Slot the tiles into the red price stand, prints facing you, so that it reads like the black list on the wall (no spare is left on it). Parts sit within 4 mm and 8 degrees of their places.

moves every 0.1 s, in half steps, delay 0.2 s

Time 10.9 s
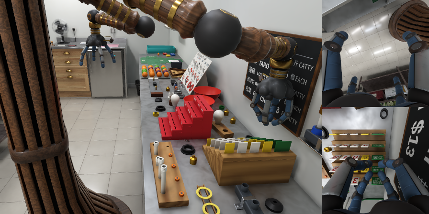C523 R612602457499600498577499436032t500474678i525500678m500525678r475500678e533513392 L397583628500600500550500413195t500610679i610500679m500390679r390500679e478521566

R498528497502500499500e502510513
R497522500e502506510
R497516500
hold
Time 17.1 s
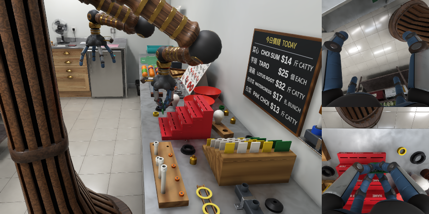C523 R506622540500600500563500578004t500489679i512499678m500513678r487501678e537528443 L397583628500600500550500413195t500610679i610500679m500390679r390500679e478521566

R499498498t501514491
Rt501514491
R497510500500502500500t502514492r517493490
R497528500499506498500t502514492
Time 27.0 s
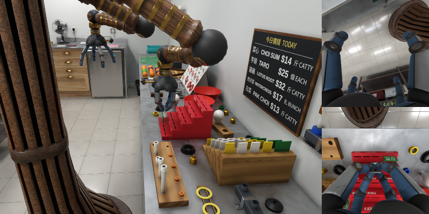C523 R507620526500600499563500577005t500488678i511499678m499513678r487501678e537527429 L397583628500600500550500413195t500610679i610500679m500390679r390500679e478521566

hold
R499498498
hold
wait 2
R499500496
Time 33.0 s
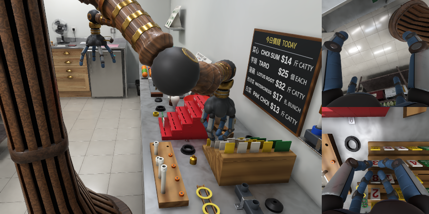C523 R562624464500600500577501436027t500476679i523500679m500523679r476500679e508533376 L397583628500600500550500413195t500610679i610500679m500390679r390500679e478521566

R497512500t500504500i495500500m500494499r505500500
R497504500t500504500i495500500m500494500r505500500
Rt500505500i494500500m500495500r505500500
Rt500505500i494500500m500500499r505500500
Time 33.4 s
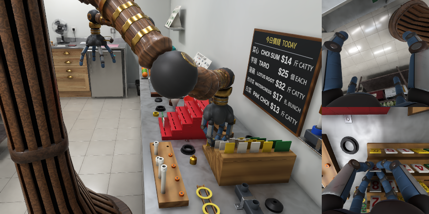C523 R562631464500600500577501436015t500481679i518500679m500516679r482500679e508535378 L397583628500600500550500413195t500610679i610500679m500390679r390500679e478521566

Rt500499500i500501499m500501499r506500500
Rt500502498i495501497m500494497r505500497
R498494501t500507496i488501493m501486494r511499493
R498490501t500512494i482501490m501480490r515499489
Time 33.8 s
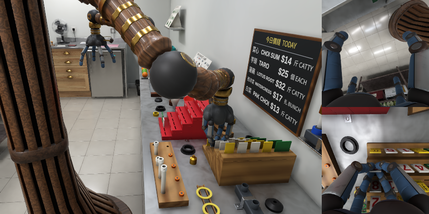C523 R562631464500600500577500436010t500485679i514499680m499515679r486501680e508535378 L397583628500600500550500413195t500610679i610500679m500390679r390500679e478521566

R498478501t500512493i481501489m501481489r517499489
R496464501
R494440502500498500500i483503490
R490418507500494500500t500510494e518468487
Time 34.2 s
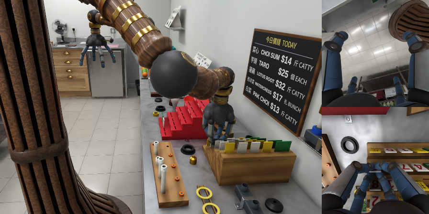C523 R562629464500600500577500436005t500486678i512498678m499511678r487500678e508534377 L397583628500600500550500413195t500610679i610500679m500390679r390500679e478521566

R475400520500482500500e530456491
R459394539500468500500e539452497
R438406558498450501500e548454513
R421426573498436501500e555460530
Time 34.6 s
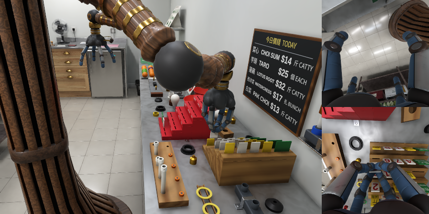C523 R560612466500600501581500441005t500487678i512498678m499511678r487500678e511528374 L397583628500600500550500413195t500610679i610500679m500390679r390500679e478521566

R412448584498428501500e560466543
R406468589498424501500e562476559
R404488590501422502500e559484573
R404506590501422502500e556492586
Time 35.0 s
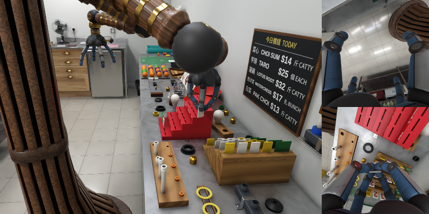C523 R545596480501600500598499482005t500487678i512498678m499511678r488500678e522519379 L397583628500600500550500413195t500610679i610500679m500390679r390500679e478521566

R407524587500422500500e551500596
R408542585500426500500i484504490m502483490r517499489e543508602
R417562576501434502500e528520598
R432576563501446502500e515526587
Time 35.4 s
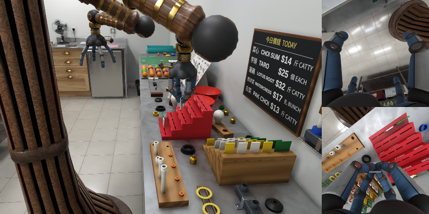C523 R525596500501600500591499541005t500487678i512498678m499511678r488500678e534516397 L397583628500600500550500413195t500610679i610500679m500390679r390500679e478521566

R454580542501462502500
R472574522501478502500
R487558509503490500500
R494538502
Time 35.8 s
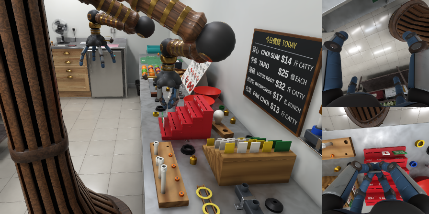C523 R510612514500600499567500575005t500487678i512498678m499511678r488500678e538521416 L397583628500600500550500413195t500610679i610500679m500390679r390500679e478521566

R499518498
hold
hold
Ri484505490m503483489
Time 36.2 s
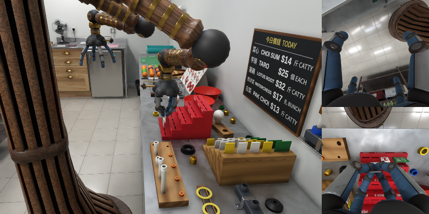C523 R508622515500600500563500577005t500487678i512498678m499511678r488500678e536526418 L397583628500600500550500413195t500610679i610500679m500390679r390500679e478521566

R497502500
R497516500503502500500
R499532498504502502500
R499538498
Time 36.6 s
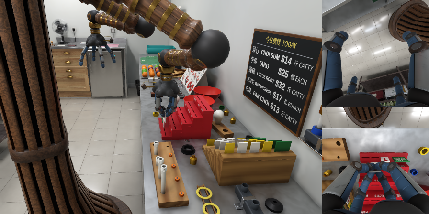C523 R508623515500600501563499577005t500487678i512499678m499511678r488500678e536526418 L397583628500600500550500413195t500610679i610500679m500390679r390500679e478521566

R499536498501500502500e495510503
R499530498
R499522498
R497518500
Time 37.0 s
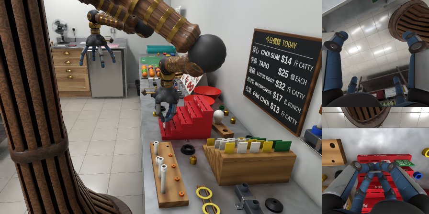C523 R508631515498600502564499577005t500487678i512499678m499511678r488500678e533529417 L397583628500600500550500413195t500610679i610500679m500390679r390500679e478521566

R497518500
R497518500i484506490m503483490
R497516500
hold
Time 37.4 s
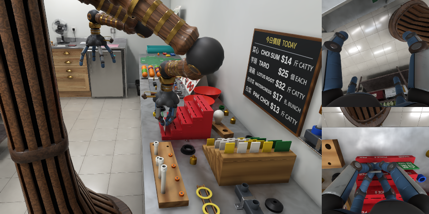C523 R508636515498600502564499577005t500487678i512499678m499511678r488500678e532532417 L397583628500600500550500413195t500610679i610500679m500390679r390500679e478521566

R499502498
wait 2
R497500500t499507496i488504493m503487493r513499492
Rt500503499i496502498m501495498r505500498
Rt500499500i501500500m500501500r499500500
Rt500499500i501500500r499500500
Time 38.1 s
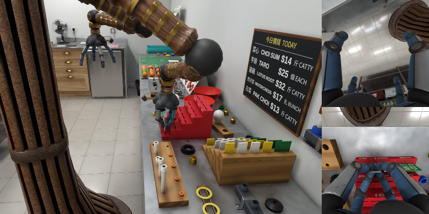C523 R508637515498600502564499577005t500487678i512499678m499511678r488500678e532532418 L397583628500600500550500413195t500610679i610500679m500390679r390500679e478521566

Rt500498499i502500499m500502499r498500499
R497494500t500498499i502501499m501502499r498499499
R497482500t500494500i507501500m501507500r494499500
R499466498t500487501i514502500m501515500r486499500
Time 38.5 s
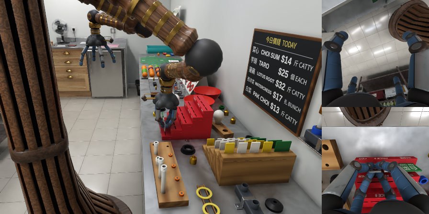C523 R508637515498600502564499577010t500484678i514498678m499514679r485501678e532532418 L397583628500600500550500413195t500610679i610500679m500390679r390500679e478521566

R503442493500502500500t500489501i512501501r488500501e515474490
R508420487500508500500t500494501m501509501r492500501e518464477
R521408463500520500500e511460450
R537408437500530500500e499458422
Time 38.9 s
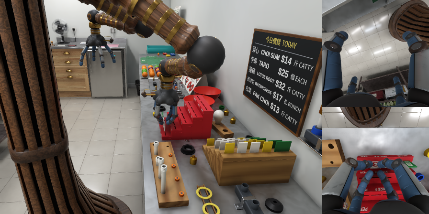C523 R509628514498600503565499576034t500473678i526500678m500526678r474500678e534527414 L397583628500600500550500413195t500610679i610500679m500390679r390500679e478521566

R550418418500540500500e486458404
R556430406498546501500
R562442400497550500500
R563450399497552500500
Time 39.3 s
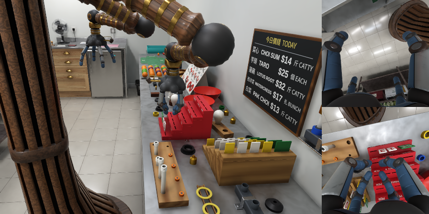C523 R516611503499600503579498561036t500472679i528500679m500528679r472500679e533520399 L397583628500600500550500413195t500610679i610500679m500390679r390500679e478521566

R564458396498554501500e450468405
R565464395498554501500
R565468395497554500500
R565472395497554500500
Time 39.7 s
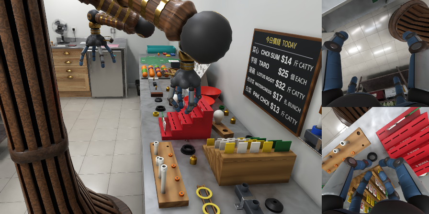C523 R531600480500600503596499526036t500472679i528500679m500528679r472500679e523513376 L397583628500600500550500413195t500610679i610500679m500390679r390500679e478521566

R565478395497554500500e446482440
R567484394497554500500e450482450
R567490394497554500500e451490459
R565496395497552500500e457496467
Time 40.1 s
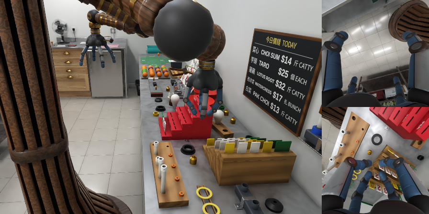C523 R546594457500600502599500485036t500472679i528500679m500528679r472500679e509509359 L397583628500600500550500413195t500610679i610500679m500390679r390500679e478521566

R558506405498548501500e468502479
R548514419498540501500e476506487
R532522448499526498500
R516526474498514497500
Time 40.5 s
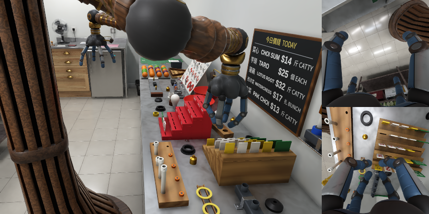C523 R562594432499600501583501444036t500473679i528500679m500528679r472500679e497508350 L397583628500600500550500413195t500610679i610500679m500390679r390500679e478521566

R504518492499506498500
R497504500499502498500
R496498501
hold
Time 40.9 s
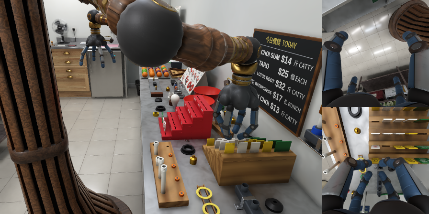C523 R566599426500600501577501436036t500473679i528500679m500528679r472500679e496510350 L397583628500600500550500413195t500610679i610500679m500390679r390500679e478521566

hold
hold
R497498502
hold
R497496502
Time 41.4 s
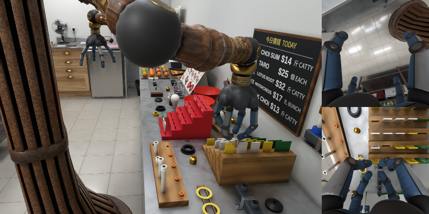C523 R566599426500600500577500436036t500473679i528500679m500528679r472500679e495510350 L397583628500600500550500413195t500610679i610500679m500390679r390500679e478521566

R497496502
hold
hold
R498514501t500505500i495500500m500494500r505500500
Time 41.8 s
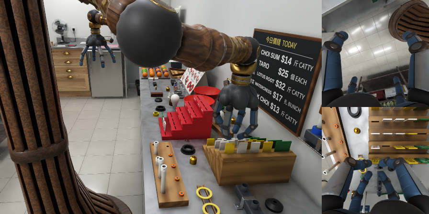C523 R566598427500600500577500436036t500473679i528500679m500528679r472500679e496510350 L397583628500600500550500413195t500610679i610500679m500390679r390500679e478521566

R498532501
R497544502t500505500i495500500m500494500r506500500
R495546503t500505500i495500500m500494500r506500500
R496536501t500505500i495500500m500494500r506500500e505514511
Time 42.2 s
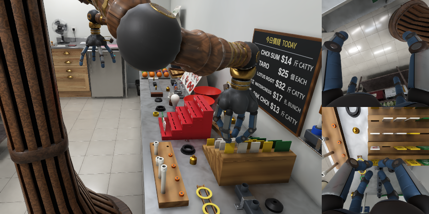C523 R566603426500600500577500436027t500477679i524500679m500524679r476500679e495512351 L397583628500600500550500413195t500610679i610500679m500390679r390500679e478521566

R496524501500500500500t500505500i494500500m500494500r506500500
R497514500t500505500i494500500m500493500r506500500
Rt500505500i494500500m500493500r506500500
R497498502t500505500i494500499m500493499r507500499
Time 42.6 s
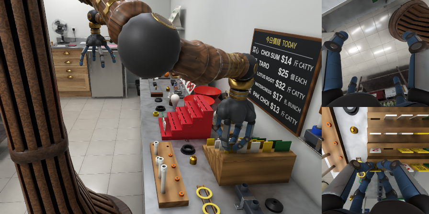C523 R566611427500600500577500436015t500483679i518500679m500518680r482500680e495516353 L397583628500600500550500413195t500610679i610500679m500390679r390500679e478521566

R497498502t500500499i494500499m500498498r502500499
Rt500504498i494501497m500493496r506500497
Rt500508495i489501493m500486492r513499492
R498494501t500513493i484501490m501480489r519499489
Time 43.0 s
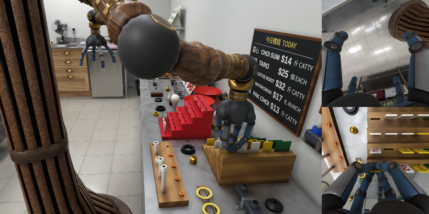C523 R566611427500600500577500436010t500485679i514499680m500514680r486500680e495516353 L397583628500600500550500413195t500610679i610500679m500390679r390500679e478521566

R497488500t500512493i484501490m501480489r519499489
R496476501m502482489r518499489
R497466502
R493458505500498500500i485502490
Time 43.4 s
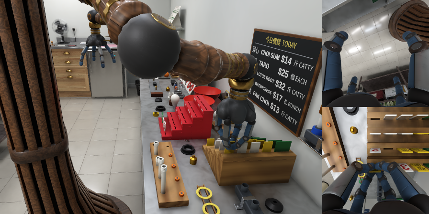C523 R566609427500600500577500436005t500487678i512499678m499512679r488500679e495515353 L397583628500600500550500413195t500610679i610500679m500390679r390500679e478521566

R488452514500492500500
R470452538500478500500e523472501
R450458565498462501500e535472507
R435466588498448501500e543482519
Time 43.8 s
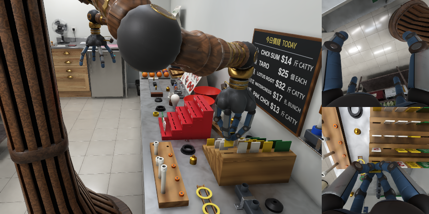C523 R563600431500600500582500443005t500487678i512499678m499511679r488501679e497511351 L397582628500600500550500413195t500610679i610500679m500390679r390500679e478521566

R425474602500442500500e550488529
R421482607501440502500e559490539
R420488605501438502500i485503491r518498489e565494550
R422494604501438502500e569500559
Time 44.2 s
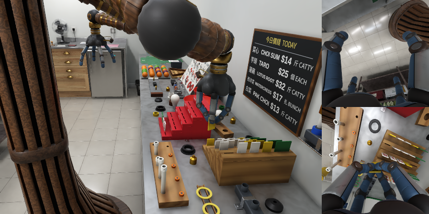C523 R550594449500600500597500476005t500487678i512499678m499511679r488501679e504508355 L397583628500600500550500413195t500610679i610500679m500390679r390500679e478521566

R420500605501440502500e571508572
R420508605500440500500e572514584
R422516604500440500500e571516597
R423528603501440502500e564522604
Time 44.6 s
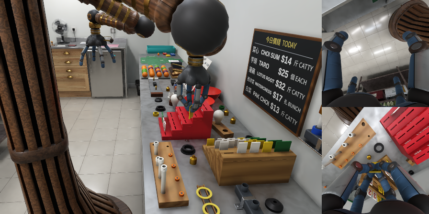C523 R531594474500600500596500528005t500487678i512499678m499511679r488500679e522508372 L397582628500600500550500413195t500610679i610500679m500390679r390500679e478521566

R426540599501442502500i485504491m502483490r518497489e556528610
R431558590503448500500e542534608
R441572576502456499500e526540596
R459576553502470499500
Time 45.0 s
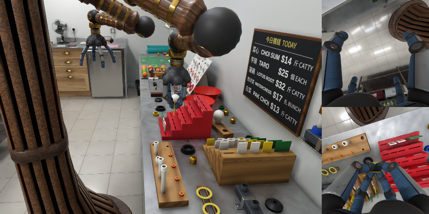C523 R517602494500600499578500563005t500487678i512499678m499511679r488500679e533512390 L397583628500600500550500413195t500610679i610500679m500390679r390500679e478521566

R476570529501482502500
R488556511
R494538502502498499500
R497518500
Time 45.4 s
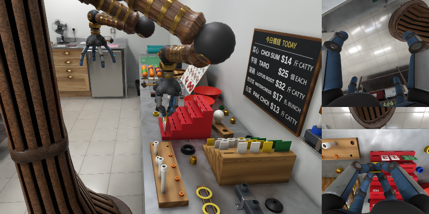C523 R509618504499600499563501578005t500487678i512499678m499512679r488500679e536521407 L397583628500600500550500413195t500610679i610500679m500390679r390500679e478521566

hold
Rt499512493i486505492m503483490r518496489
hold
R500502500
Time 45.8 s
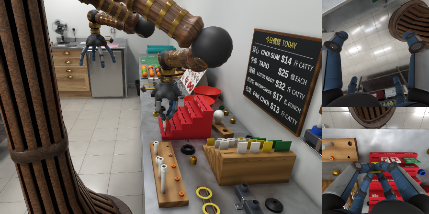C523 R509622504500600500563500578005t500487678i513499678m500512679r488500679e534523407 L397583628500600500550500413195t500610679i610500679m500390679r390500679e478521566

R500516500498504501500
R500532500496506501500
R498540501
R498538501
R500530500e497508507
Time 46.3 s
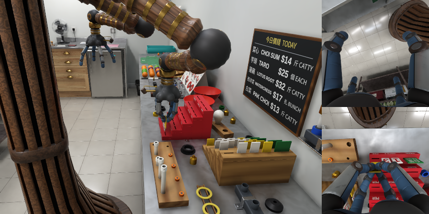C523 R509627504499600498565502576005t500487678i513499678m500512679r488500679e533527409 L397583628500600500550500413195t500610679i610500679m500390679r390500679e478521566

R497522500
R497518500t499512493r518495489
R497516500
R499518498
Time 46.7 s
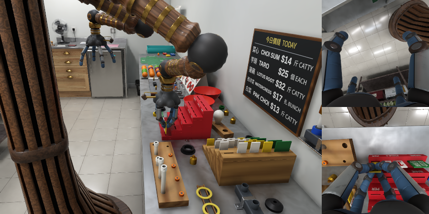C523 R510633504500600498565502576005t500487678i513499678m500512679r488500679e532528410 L397583628500600500550500413195t500610679i610500679m500390679r390500679e478521566

R499518498
R497510500
hold
hold
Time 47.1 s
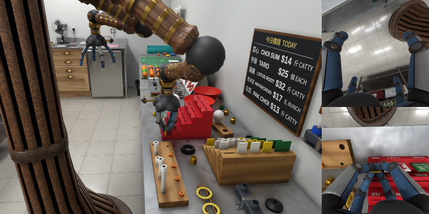C523 R509637504500600498565502576005t500487678i513499678m500512679r488500679e531530411 L397583628500600500550500413195t500610679i610500679m500390679r390500679e478521566

Rt499509495i489504494m503487493r514496492
R498500501t500503498i496501498m501496497r505498497
Rt500499500i501500500m500501500r499500500
Rt500499500i501500500m500501500r499500500
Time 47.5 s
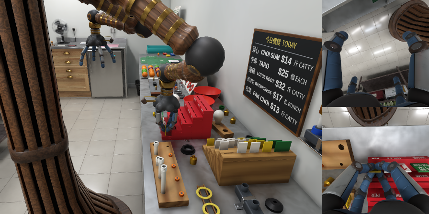C523 R509637504500600498565502576005t500487678i513499678m500512679r488500679e531530411 L397583628500600500550500413195t500610679i610500679m500390679r390500679e478521566

R499498498t500498500i502501500m500502500r498500500
R499494498t500498500i503501500m501502500
R497482500t500494500i506501500m501507500r494499500
R497468500t500488500i513501500m501513499r487499499
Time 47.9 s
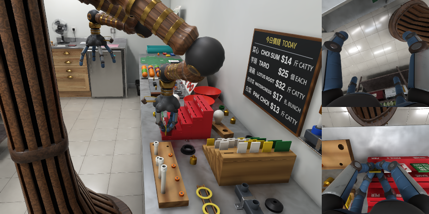C523 R510637504500600498565502576010t500485679i515498678m499514679r485501679e531530411 L397583628500600500550500413195t500610679i610500679m500390679r390500679e478521566

R502442496500502500500m500513499
R513420491500506500500m500509500e519462482
R537410476500516500500r496500501e515452462
R564410462500528500500e506450442
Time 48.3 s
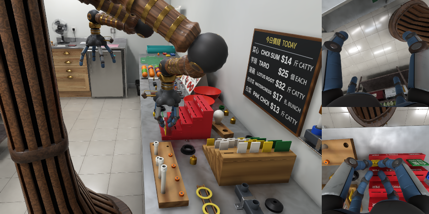C523 R510628504500600498566501575033t500473679i526499678m500525678r474500678e532527409 L397583628500600500550500413195t500610679i610500679m500390679r390500679e478521566

R584422448500538500500e496454432
R593438441500542500500e488462430
R601450438500544500500e483468434
R605458438500546500500e481472442
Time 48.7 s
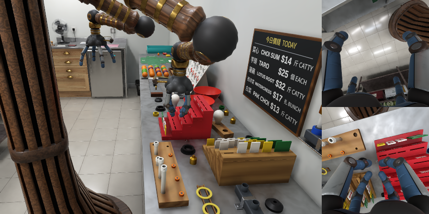C523 R528608493500600499583501555036t500472679i528499678m500528679r472500679e533515393 L397583628500600500550500413195t500610679i610500679m500390679r390500679e478521566

R605464438500546500500e483476451
R605470438500546500500
R606474435499546498500
R606478435499548498500e488490476
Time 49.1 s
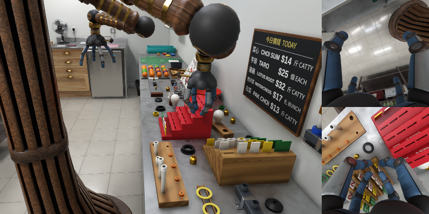C523 R549601481499600500596501527036t500472679i528499678m500528679r472500679e529510383 L397583628500600500550500413195t500610679i610500679m500390679r390500679e478521566

R607484437500548497500e494490485
R607488437500546497500e498494494
R607492437499546498500e502498503
R607496437499548498500e507498510
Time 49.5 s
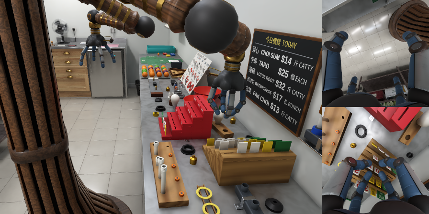C523 R573598467499600500600501491036t500472679i528499678m500528679r472500679e526508376 L397583628500600500550500413195t500610679i610500679m500390679r390500679e478521566

R607502437499548496500e512502516
R605508438499546496500e517502525
R591516445499540498500e519506531
R575522454498534497500e520508535
